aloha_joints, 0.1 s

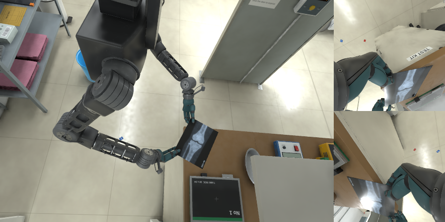R joints -41 13 11 116 60 -44 114, 352 -263 860, 79 61 -8, -3 -9 -100, 5, tips 15 34 124, 21 56 126, 4 52 125, -12 51 122. L joints -3 15 -37 99 41 -47 133, 408 -63 861, 34 -94 -8, -2 -9 100, 0, tips 15 -38 125, 21 -52 126, 4 -51 126, -12 -52 122. Torso joints 632. Base. Camera 190 -544 1910, 5 43 -90, 97 20 15
[-0.057, 0.266, -0.645, 1.730, 0.710, -0.823, 2.326, 0.00, 0.015, -0.038, 0.125, 0.021, -0.052, 0.126, 0.004, -0.051, 0.126, -0.012, -0.052, 0.122, -0.712, 0.229, 0.188, 2.020, 1.047, -0.765, 1.993, 0.05, 0.015, 0.034, 0.124, 0.021, 0.056, 0.126, 0.004, 0.052, 0.125, -0.012, 0.051, 0.122, 0.632, 0.000, 0.000, 0.000]

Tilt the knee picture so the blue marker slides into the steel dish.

[-0.056, 0.266, -0.645, 1.731, 0.710, -0.823, 2.325, 0.00, 0.017, -0.060, 0.116, 0.019, -0.038, 0.120, 0.004, -0.045, 0.123, -0.012, -0.046, 0.122, -0.712, 0.229, 0.188, 2.020, 1.047, -0.765, 1.993, 0.00, 0.015, 0.038, 0.124, 0.021, 0.051, 0.125, 0.004, 0.050, 0.125, -0.012, 0.051, 0.122, 0.632, 0.000, 0.000, 0.000]
